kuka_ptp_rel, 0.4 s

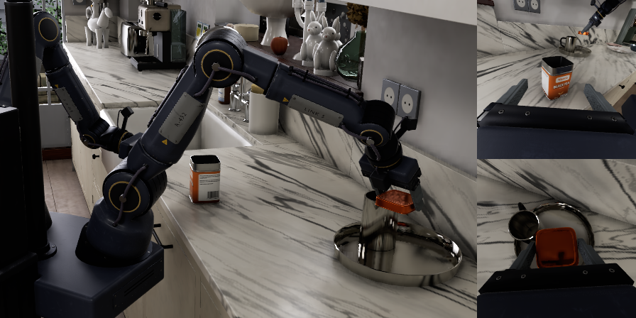R joints 77 13 5 78 27 52 111, 297 -705 157, 54 -18 -82, -32 -95 0, 81. L joints -14 41 -9 119 95 61 21, 414 -68 103, 12 -97 -19, -99 -12 0, 110. Torso joints 535. Camera -993 -925 645, 86 40 -31, 43 -90 3

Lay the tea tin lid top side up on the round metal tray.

R: PTP_REL {A1 2.02, A2 8.20, A3 0.45, A4 2.54, A5 5.14, A6 -8.98, A7 -8.50}
R: GRIP(70.9)
L: GRIP(110.0)
